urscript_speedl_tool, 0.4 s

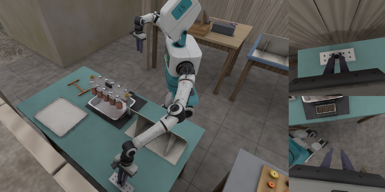R -47 786 1371, 0 100 0, -61 0 79, 33. L -137 1021 346, -22 93 -30, -80 0 60, 17. Base. Camera 1091, 0 70 71, 100 1 0

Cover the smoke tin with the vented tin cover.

speedl(in_tool([0.000, 0.000, 0.000, 0.00, 0.00, 0.00]), a=5) # right
rq_move(189) # right
speedl(in_tool([0.083, 0.020, -0.275, 0.00, 0.00, 0.00]), a=5) # left
rq_move(255) # left
set_base([0.000, 0.000, 0.000])
